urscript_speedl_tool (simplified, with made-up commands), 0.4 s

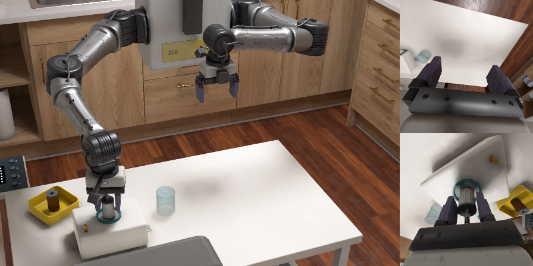R -227 946 1171, 0 100 0, -100 0 -5, 41. L 60 795 1501, 0 100 0, 94 0 35, 94. Camera 1064, 1 53 85, 100 -1 0

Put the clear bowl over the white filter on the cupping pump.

right: speedl(in_tool([0.000, 0.001, -0.002, 0.00, 0.00, 0.00]), a=5)
right: rq_move(65)
left: speedl(in_tool([0.000, 0.000, 0.000, 0.00, 0.00, 0.00]), a=5)
left: rq_move(0)
